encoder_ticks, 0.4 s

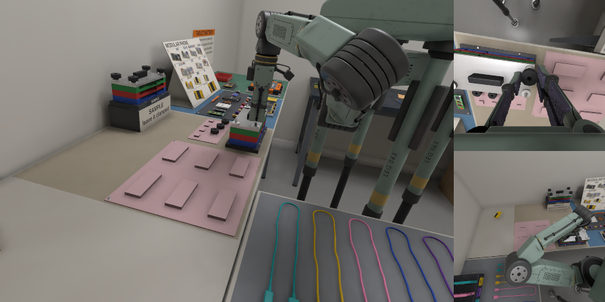R joints -43 112 53 141 -132 -93 -71, 406 -148 125, 0 0 -100, 58 81 0, 29. Torso joints 606. Base. Camera 867 466 381, -45 -76 -46, -88 47 9
1554,3323,2650,3653,547,986,1241,29,606,0,0,2048

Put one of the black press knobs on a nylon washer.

1554,3320,2658,3660,554,991,1239,23,606,0,0,2048
